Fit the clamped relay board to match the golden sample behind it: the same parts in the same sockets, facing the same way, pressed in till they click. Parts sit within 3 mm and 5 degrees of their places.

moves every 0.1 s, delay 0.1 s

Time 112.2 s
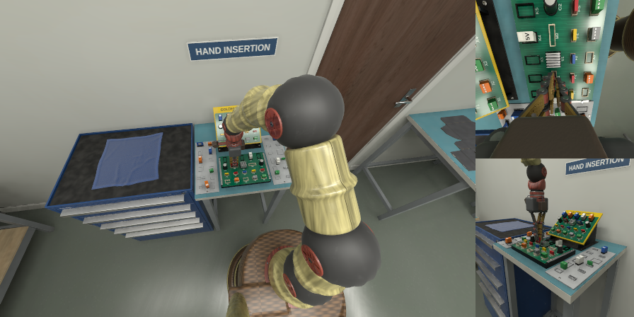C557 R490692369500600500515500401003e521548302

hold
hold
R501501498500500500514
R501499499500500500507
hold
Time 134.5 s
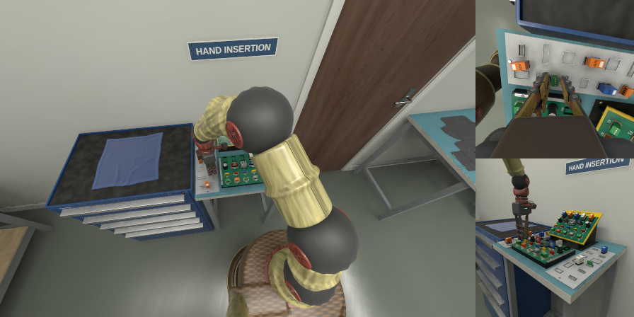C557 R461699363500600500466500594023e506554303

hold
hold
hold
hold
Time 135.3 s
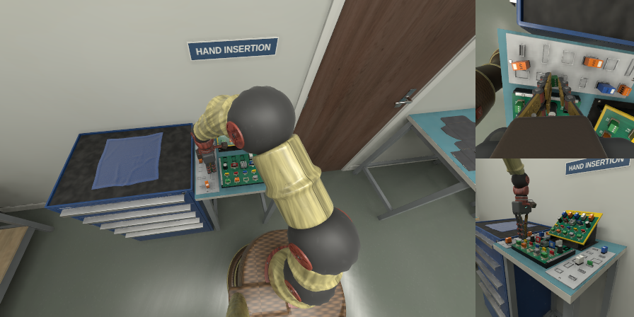C557 R462695363500600500466500594014e509551300

R534472489500504500500
R547483485499506499500
R554492483499507499500
R555497484499508499500
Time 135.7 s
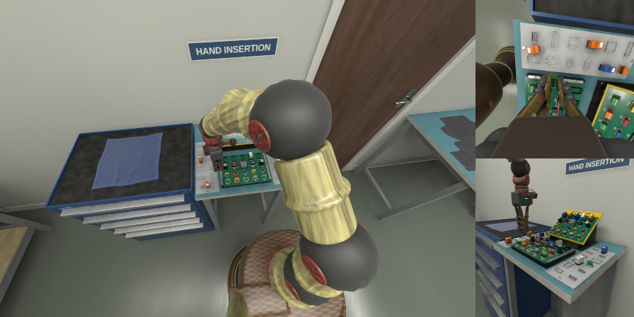C557 R476686359500600500472500596014e519544293

R554499484500508499500
R553501483500507499500
R548505484500506499500
R539509487499504499500
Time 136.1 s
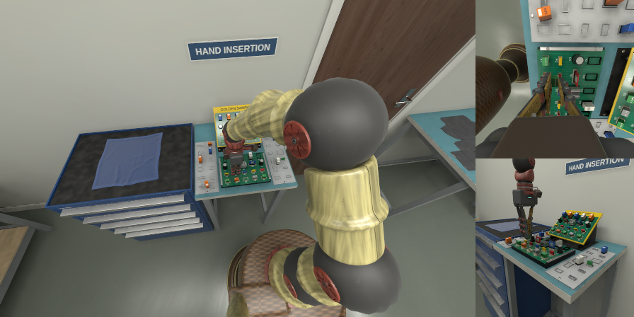C557 R497686353499600500482500598014e529540286

R524512493
R511511497500501499500
R503506499
R501501499
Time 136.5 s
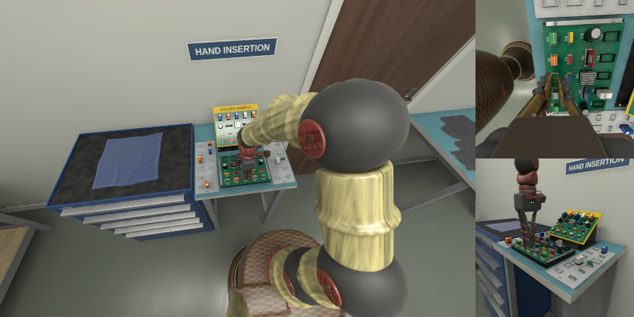C557 R505691351500600499485501599014e529541288

hold
hold
hold
hold
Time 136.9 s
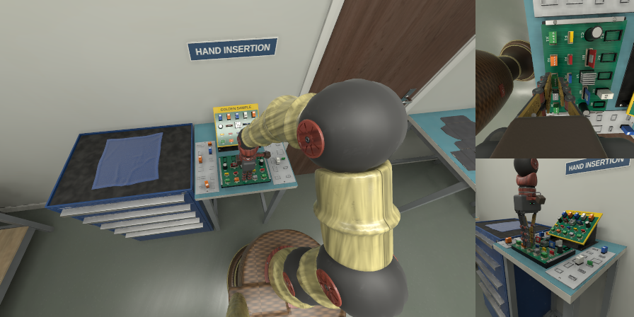C557 R505691351500600500485500599014e530541288

R501499499
hold
hold
R502501499500500499500
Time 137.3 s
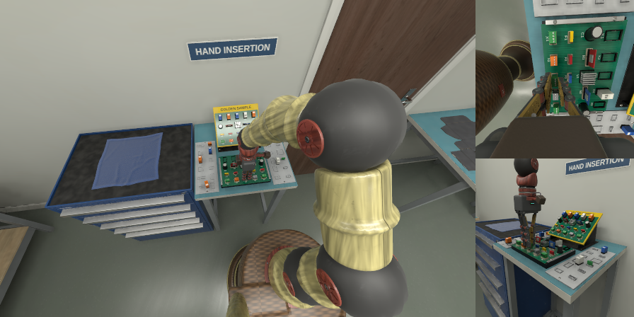C557 R505691351500600500485500599014e530541288

R502504499500499498500
R501507499
R501508499
R501508498
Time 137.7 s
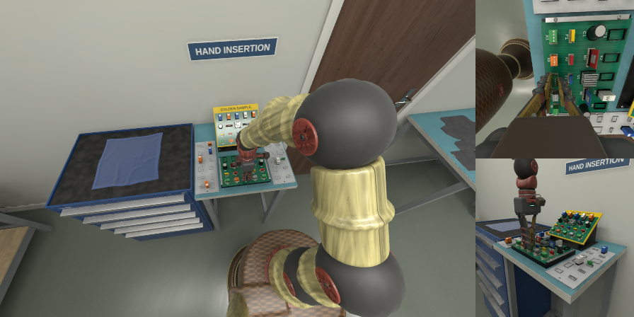C557 R505694351502600499484501599014e528542290

R502507498
hold
hold
R501502498500500499515
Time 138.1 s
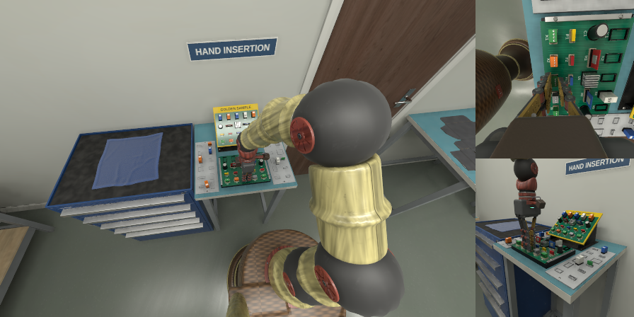C557 R505695351501600500484500599014e528543291

R501500499500500499508
hold
R501499499
hold
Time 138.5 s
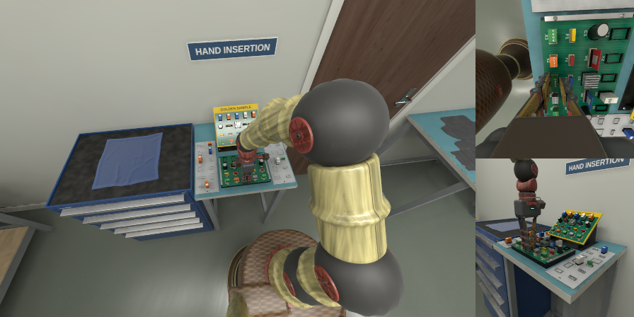C557 R505695351502600500484501599022e528543290

hold
hold
R501498499
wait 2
R501491499
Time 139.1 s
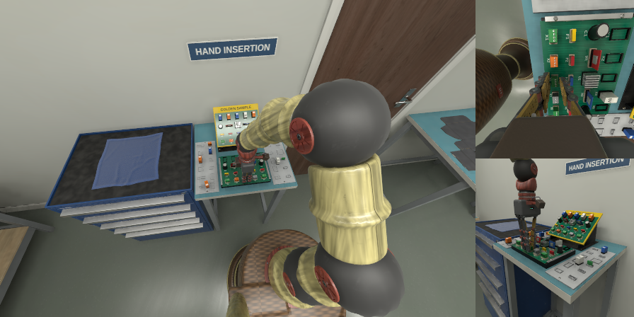C557 R505695351502600500484500599022e528543290

R500483500500501500505
R492475504500505500500
R481475508500510500500
R467481517500519501500
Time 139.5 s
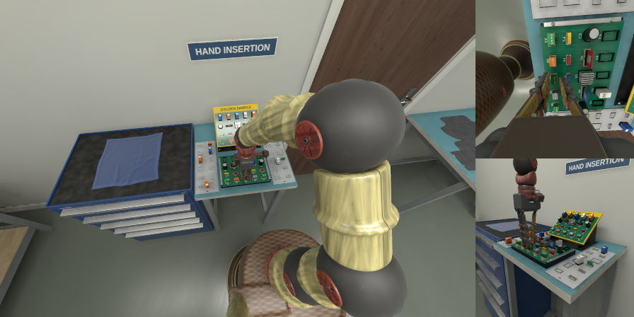C557 R501687353502600500491500600022e528540287

R457491521500528501500
R452497524500536501500
R452498524500540501500
R454498522500543501500
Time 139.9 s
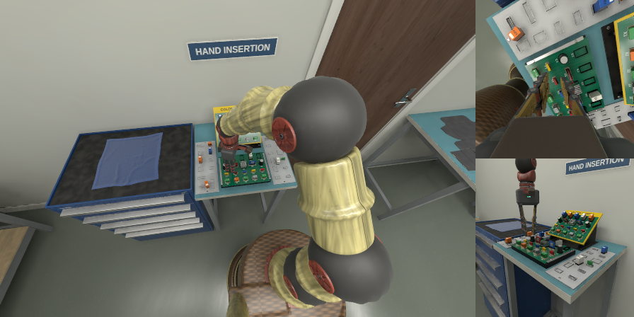C557 R483685361502600499536500593027e520544294

R455497522501543501500
R454498522501543501500
R454499523501543502500
R452500524501541502500
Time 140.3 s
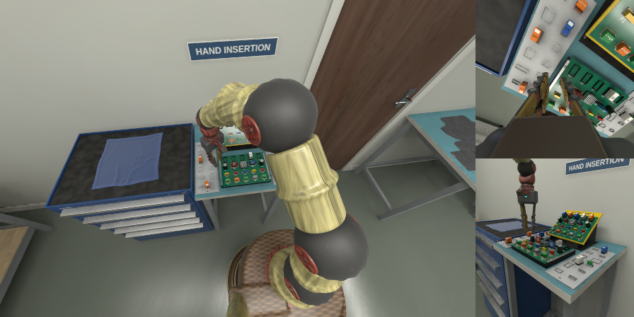C557 R464685370502600499583499556027e510551302

R453501523501536501500
R459505520501528501500
R468510515501519501500
R482512508501511501500
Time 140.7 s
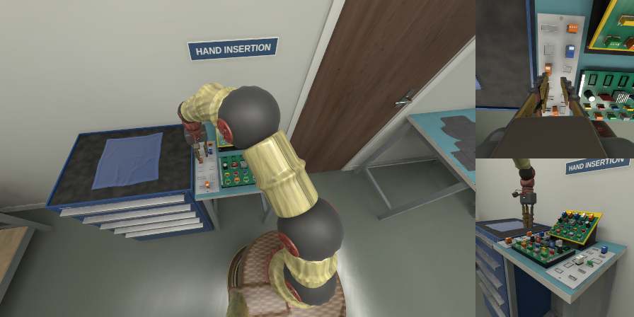C557 R447687378501600499598499519027e501559309

R494510503
R501505500
hold
hold
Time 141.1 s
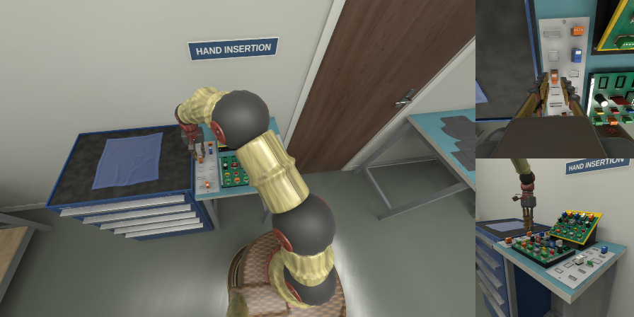C557 R445691379501600500599499515027e499561311

hold
hold
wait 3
R501503498500500501500
R500509498
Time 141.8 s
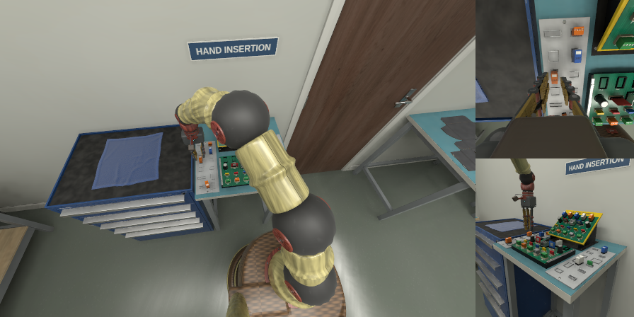C557 R445691379500600500599500515027e499561311

R501514499
R500514500500500500480
R501511499
R501505498
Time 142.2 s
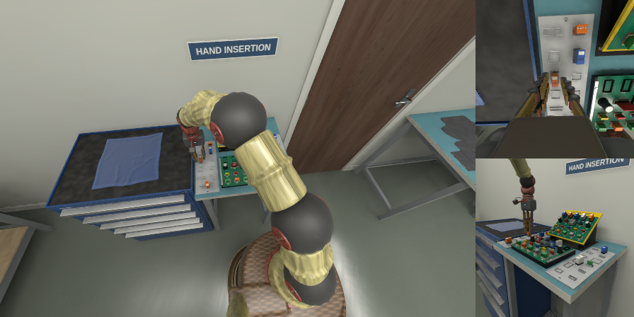C557 R445697379500600499599500515027e497564313

R502500498501500501500
hold
hold
hold
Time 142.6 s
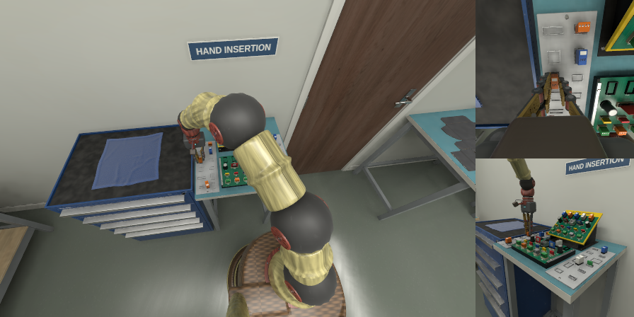C557 R445698379499600500599501515016e497564312

hold
hold
R501498499
hold
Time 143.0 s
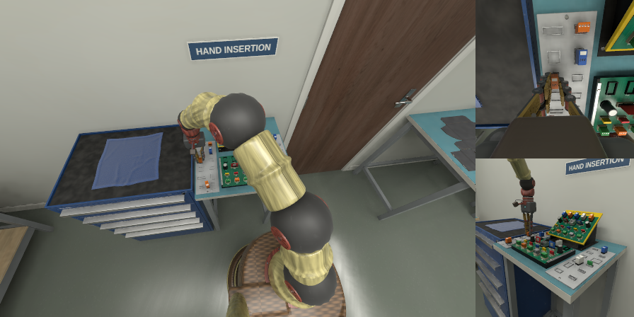C557 R445698379499600500599501515015e497564312

hold
R501490499
R502481499
R508469500
R518465500
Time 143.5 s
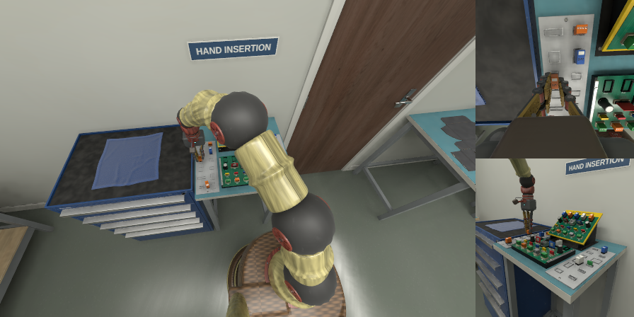C557 R446692379499600500599501515015e500561310

R534468501
R548478502
R557489503
R559495504
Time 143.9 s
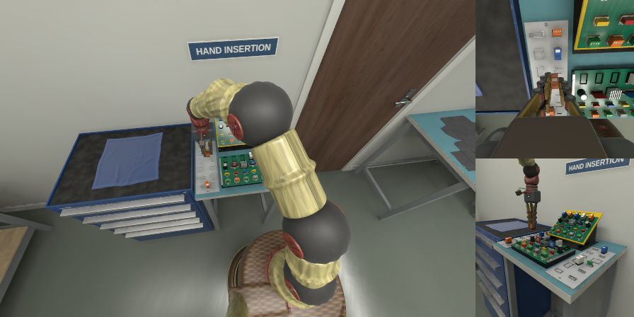C557 R462682381498600500599502515015e510553307

R559499504
R558499503500499498500
R558499503
R558499503
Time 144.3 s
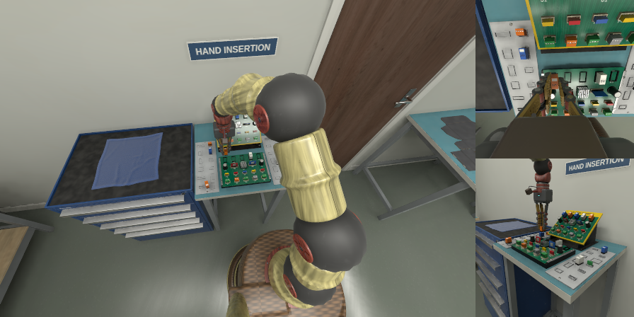C557 R485683383499600500599501516015e520550306

R559498503
R559498503
R559499503
R557502503
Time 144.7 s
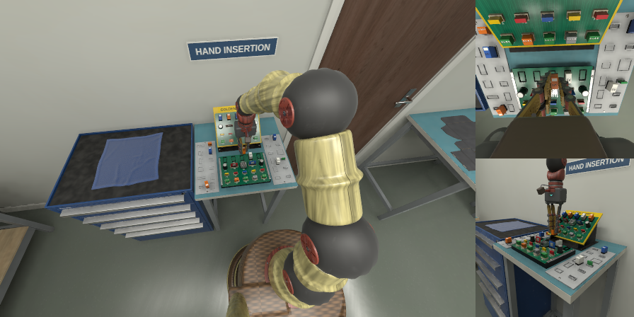C557 R508683385499600500599501516015e530548305

R548508502
R536514502
R520517500
R507514500
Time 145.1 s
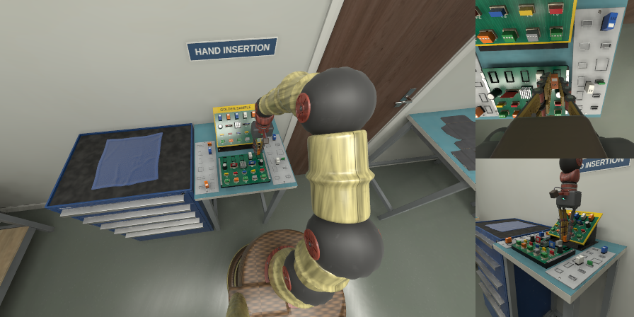C557 R522688386499600499599501516015e535549308

R501507499
hold
hold
hold
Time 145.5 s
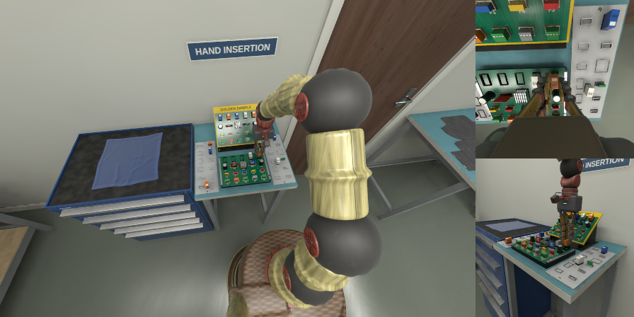C557 R523690386500600500599500516015e535550309

hold
hold
hold
hold
R500501498500501500500
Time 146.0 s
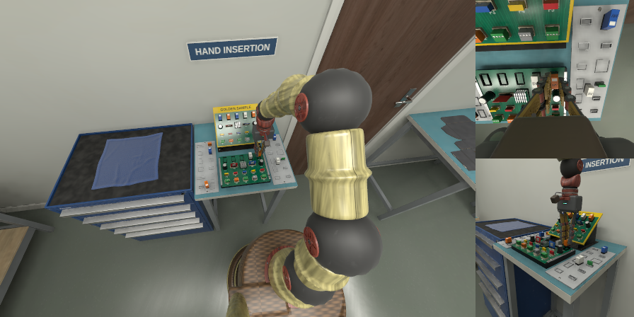C557 R523690386500600500599500516015e535550309

R500504497
R500507498
R501508498
R501508498
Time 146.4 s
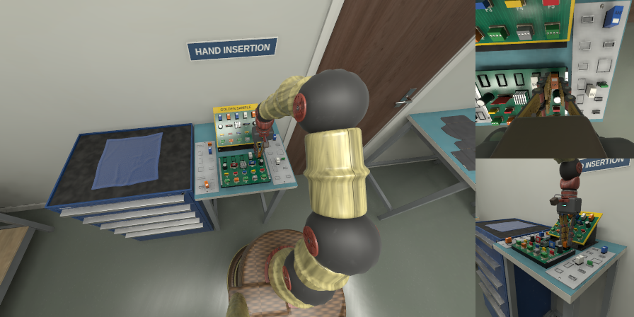C557 R523693386500600500599500515015e535551310

R501508498
R501505498
Re498503511
hold
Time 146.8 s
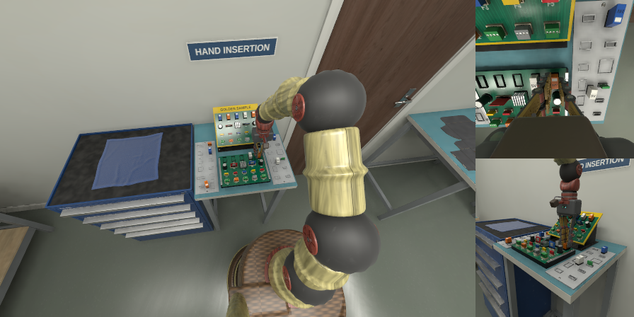C557 R522694386500600500599500515015e534552312

hold
hold
R501502498500500500514
R500500499500500500507
R500499499
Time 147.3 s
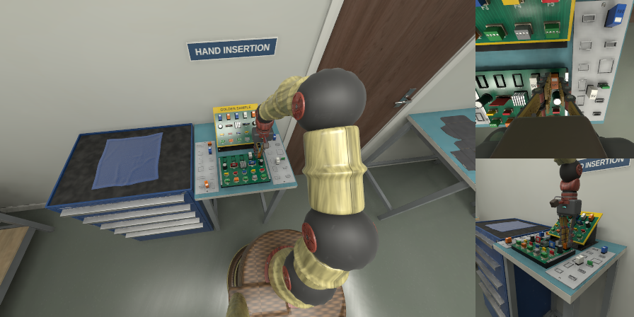C557 R522694386500600500599500515016e534551311

hold
R501497498500500500500
hold
hold
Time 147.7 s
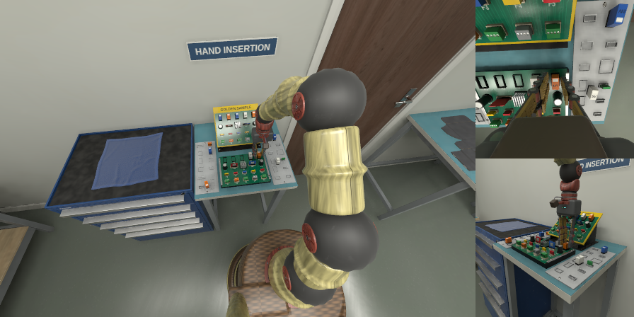C557 R522694386500600500599500515022e535551311

hold
R501499500
hold
hold
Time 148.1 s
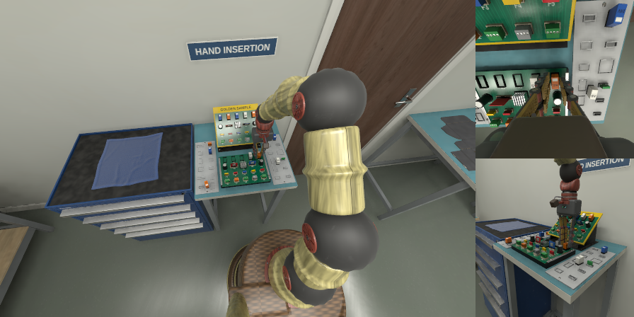C557 R522694386500600500599500515022e534551311

hold
R501490498
R502481499
R504469503
R508464508500501500505
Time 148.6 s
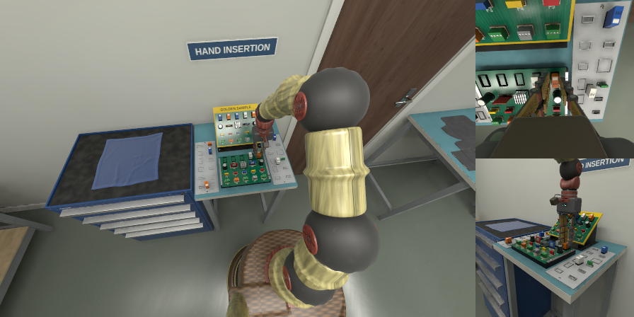C557 R523689386500600500599500515022e535549308

R519470524
R530483537499502500500
R537495546499503500500
R537499548500504500500
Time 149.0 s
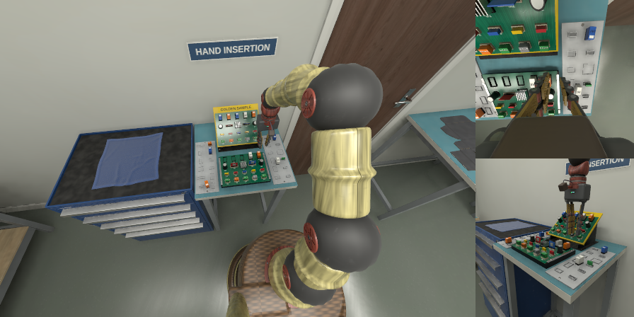C557 R531680398500600499599500513027e539551314

R536503546501504500500
R534508542501504500500
R528517534
R521524524501501499500
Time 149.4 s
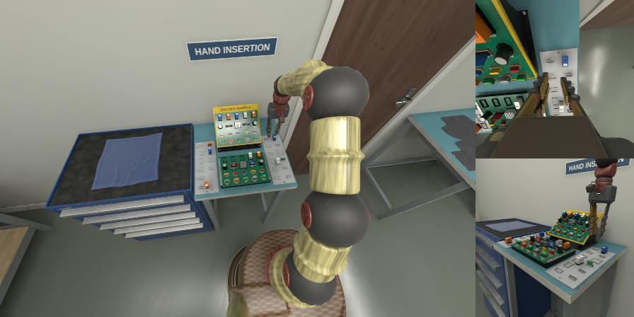C557 R544682415499600499600501507027e545561326

R511523512
R504516504
R500507499
hold
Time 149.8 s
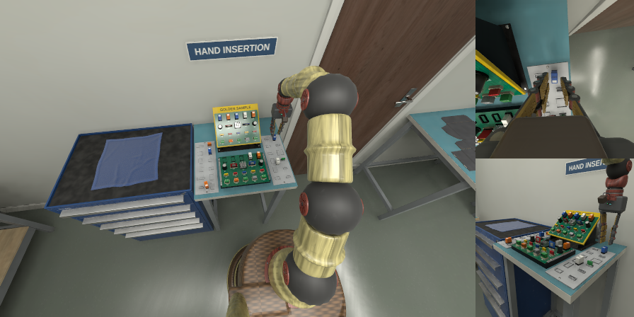C557 R547691420500600499600500507027e546566330

hold
hold
hold
hold
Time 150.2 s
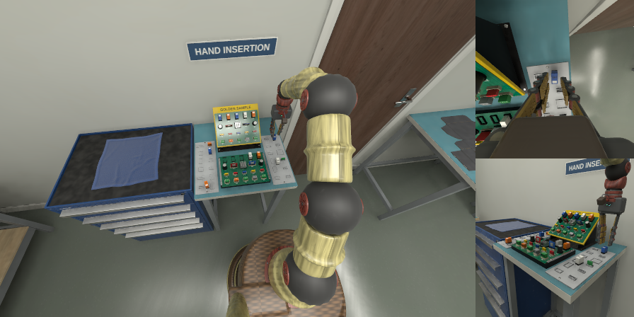C557 R547691420500600499600500507027e546566331

hold
R499498498
hold
hold
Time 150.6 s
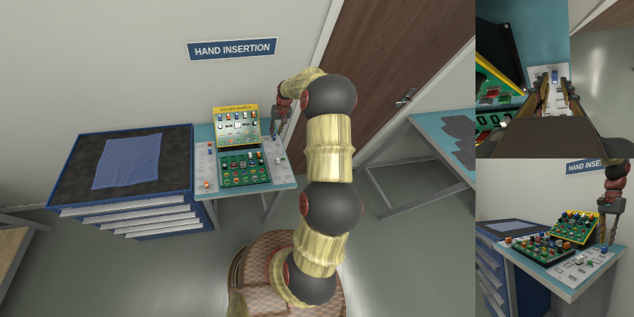C557 R547691420500600500600500507027e545566330

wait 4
R501504499500501500500
R501509499
R501514499500501500500
R501513500501501500480
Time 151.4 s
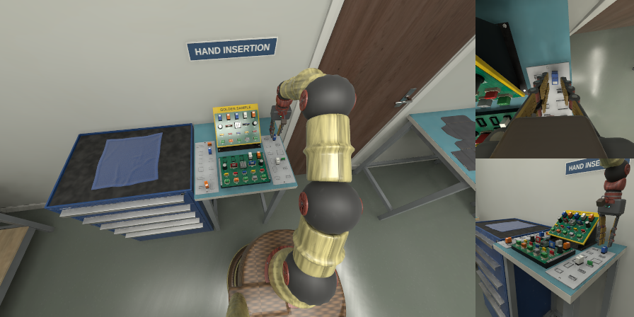C557 R547694420500600499600500506027e546567332

R500510499
R500505499
hold
hold
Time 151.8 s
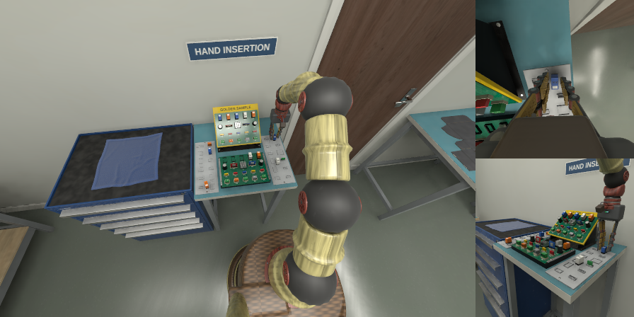C557 R547698420500600500600500505021e546569333

hold
hold
hold
R501491498
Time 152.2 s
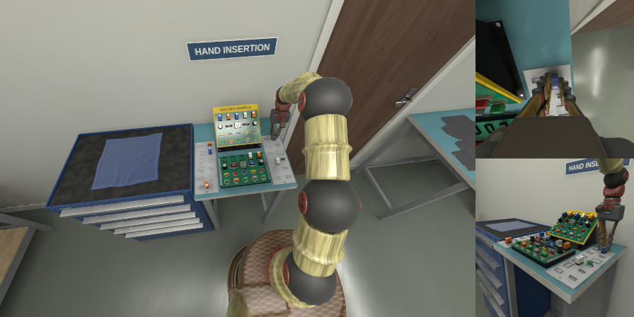C557 R547698420500600500600500505015e546569333

R500481498500499500500
R497466497500497500500
R492458494500494500500
R481456488500483500500
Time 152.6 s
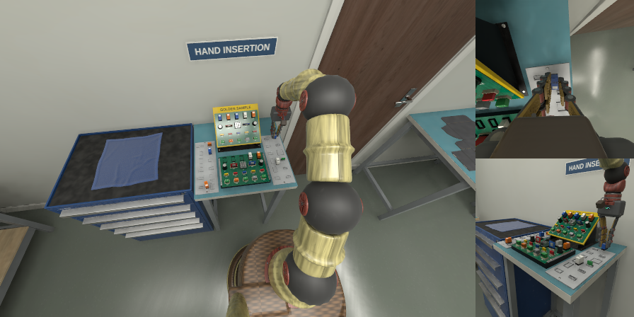C557 R546690420500600500600500508015e545563328

R469464480499471500500
R462478477499461500500
R462490477499456500500
R465498479499454501500
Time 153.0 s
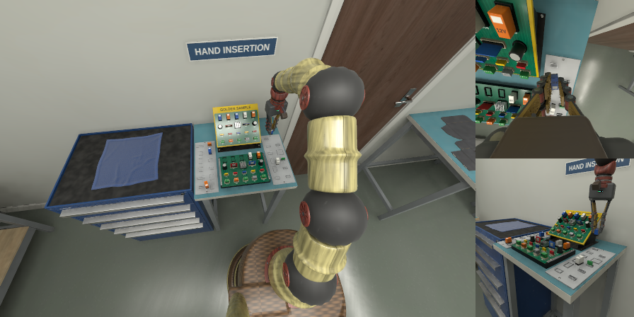C557 R535677413500600500588500548015e539555320

R467498480500453501500
R470498481500453501500
R471497481500453500500
R472498481500454500500
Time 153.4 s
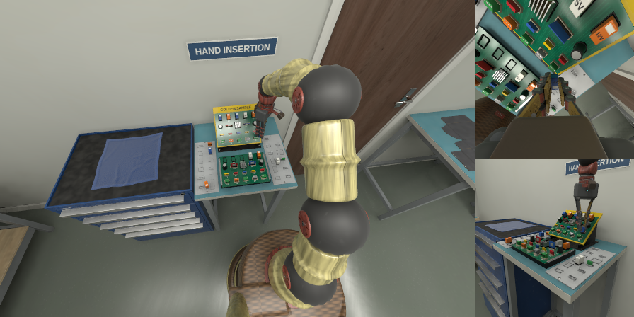C557 R522677405500600500540500592015e534552315

R472498482500454501500
R473499482500454501500
R473498483500453501500
R473498483500453500500
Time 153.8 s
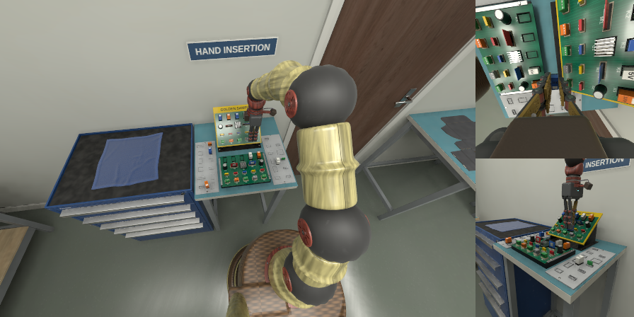C557 R510677398500600500477500597015e530550311

R472498482500453500500
R471498481500454500500
R470498480500454501500
R468498480500454501500
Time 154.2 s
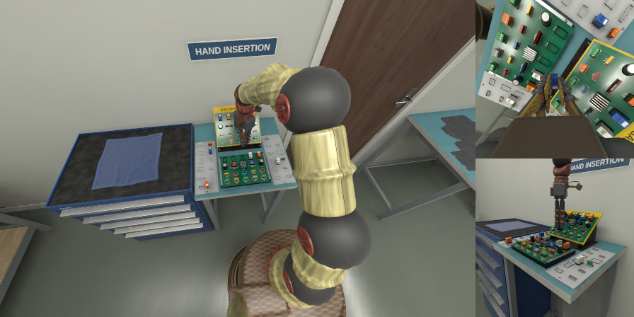C557 R499677391500600500422500563015e525549307

R466498479500453501500
R461503476500454500500
R460508475500458500500
R471520481500472501500
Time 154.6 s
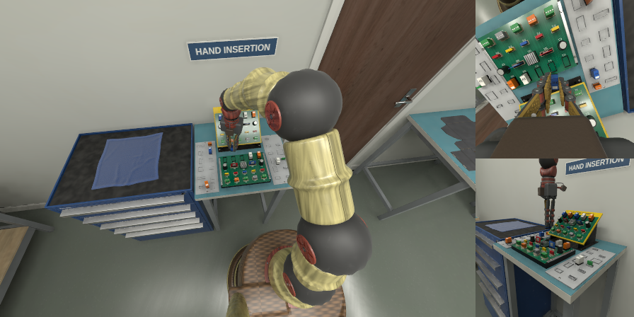C557 R484678382500600500400500504015e519548303

R486528490500486501500
R498528496
R501518499
R501507499
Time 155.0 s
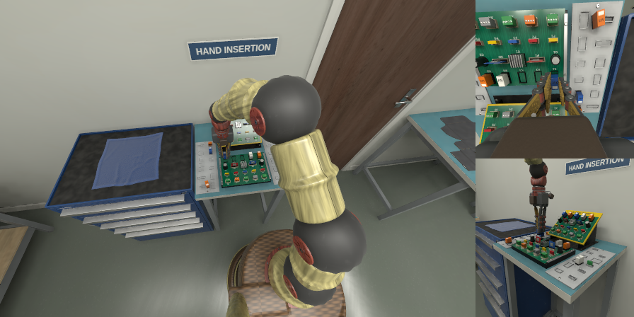C557 R478689378500600500401500484015e516552306

hold
R501498498
hold
hold
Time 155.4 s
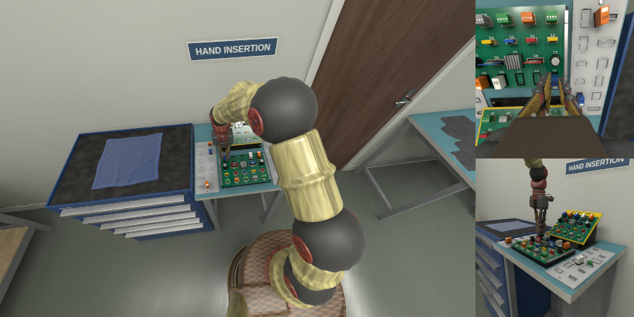C557 R478690378500600500401500485015e516552307

hold
hold
R502498500
hold
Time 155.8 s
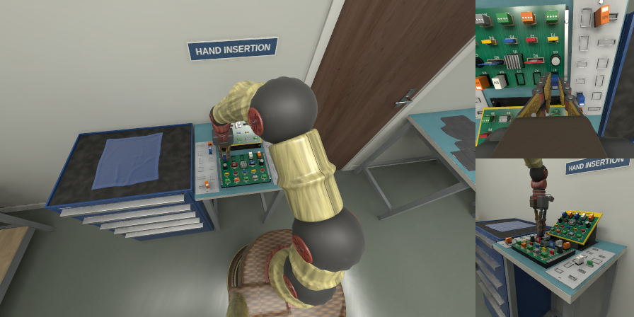C557 R478690378500600500401500485015e516552307

hold
hold
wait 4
R501501499499500500500
R501504500497500500500
